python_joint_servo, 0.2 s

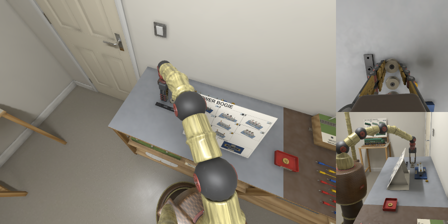R joints -57 61 13 45 0 61 -52, 467 680 25, -1 -1 -100, 94 33 -1, 42. Torso joints 252. Base. Camera 26 246 885, 36 33 -87, 68 -73 0
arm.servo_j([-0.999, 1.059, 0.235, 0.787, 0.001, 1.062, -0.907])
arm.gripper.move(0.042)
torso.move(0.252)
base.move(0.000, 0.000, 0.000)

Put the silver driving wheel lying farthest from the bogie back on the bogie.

arm.servo_j([-0.992, 1.031, 0.235, 0.803, 0.002, 1.073, -0.915])
arm.gripper.move(0.033)
